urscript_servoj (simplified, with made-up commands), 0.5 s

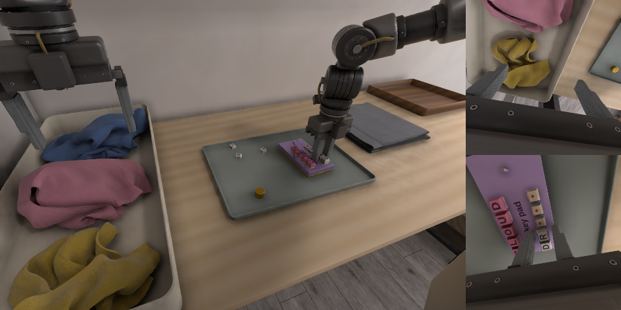R joints 107 77 -127 109 -70 -3 -37, 380 -534 43, 0 0 -100, -38 -92 0, 28. L joints 120 -11 -116 70 -70 39 149, 550 -36 252, 0 0 -100, -36 -93 0, 110. Torso joints 689. Camera 192 21 423, 56 -58 -59, -71 -70 1
right: servoj([1.8743, 1.3427, -2.2127, 1.9072, -1.2254, -0.0505, -0.6421])
right: rq_move(190)
left: servoj([2.0919, -0.1961, -2.0320, 1.2131, -1.2201, 0.6742, 2.6091])
left: rq_move(0)
set_torso([0.689])

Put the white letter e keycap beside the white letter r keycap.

right: servoj([1.8935, 1.2759, -2.1550, 1.8748, -1.2802, 0.0039, -0.3657])
left: servoj([2.0891, -0.1965, -2.0356, 1.2085, -1.2184, 0.6754, 2.6052])
